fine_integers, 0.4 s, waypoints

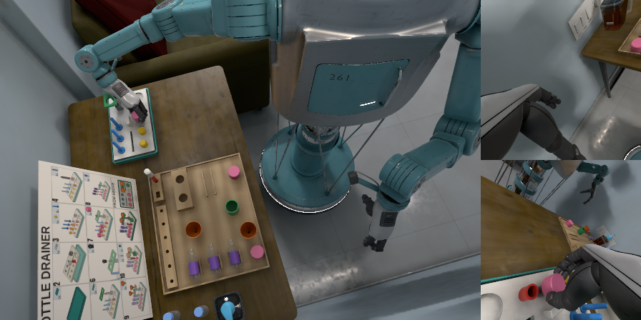R 27 -640 816, 11 -7 -99, 64 77 2, 32, tips 15 23 124, 24 69 126, 7 70 125. L 420 37 881, -28 0 -96, -96 0 28, 96, tips 15 12 123, 21 -106 124, 4 -106 125. Base. Camera 592 -231 1717, -39 -6 -92, 1 100 -7
2726,-63986,81647,10211,28379,-409,3157,1517,2268,12437,2440,6899,12591,676,6952,12518,42039,3701,88141,20663,-20682,-2976,9600,1518,1196,12310,2121,-10564,12425,410,-10618,12530,0,0,0

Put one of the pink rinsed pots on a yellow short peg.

2732,-63977,80450,10216,28388,-423,1670,1614,3134,12291,2348,6357,12474,667,6639,12428,42076,3693,88124,20664,-20681,-2980,9600,1518,1196,12310,2121,-10564,12425,410,-10618,12530,6,-10,2
